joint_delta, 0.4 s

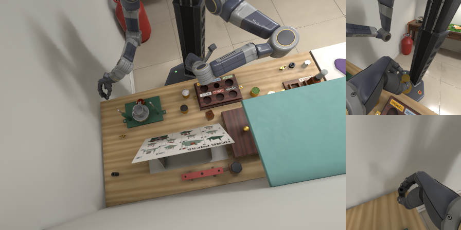R joints 40 18 -58 100 -36 -90 124, 531 -297 120, 69 -8 -72, -11 -99 0, 14, tips 15 30 124, 24 57 125, 7 60 125, -10 43 56, -22 42 51. L joints 61 80 -102 109 127 -88 -47, 222 166 189, -59 17 -79, 27 96 0, 11, tips 17 -28 124, 16 -62 125, 6 -44 63, -10 -43 56, -22 -42 51. Torso joints 609. Base. Camera 755 345 999, -24 -24 -94, -33 93 -16

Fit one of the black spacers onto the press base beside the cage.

R501499500501499501500486t501515496i499494498m499491496r499500500l500500500 L471499528523506651660489t501478493i504521491m500500500r500500500l500500500 B500500500
